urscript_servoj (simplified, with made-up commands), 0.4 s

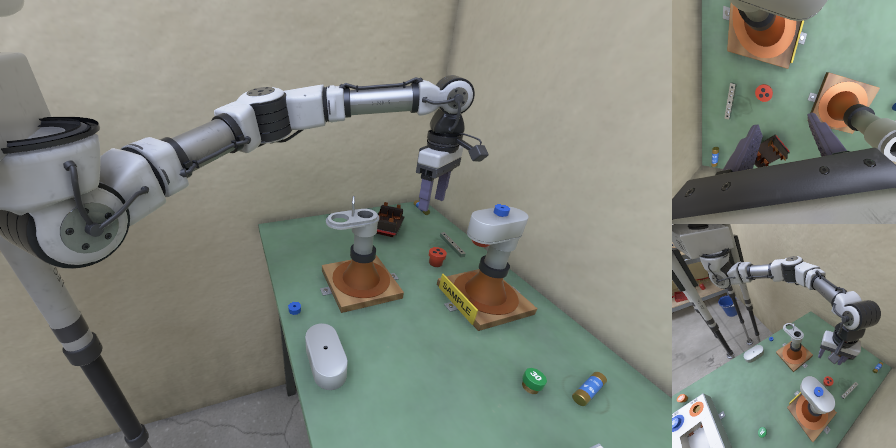R joints -38 100 88 65 -98 -96 40, 873 55 196, -1 0 -100, -92 -38 1, 64. Torso joints 687. Base. Camera 398 -452 519, 36 78 -51, 91 -41 2
servoj([-0.6590, 1.7396, 1.5414, 1.1287, -1.7185, -1.6771, 0.6994])
rq_move(106)
set_torso([0.687])
set_base([0.000, 0.000, 0.0000])

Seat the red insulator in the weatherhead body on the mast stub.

servoj([-0.5352, 1.6128, 1.6141, 0.9133, -1.6336, -1.5684, 0.7786])
set_base([0.000, 0.000, 0.0005])
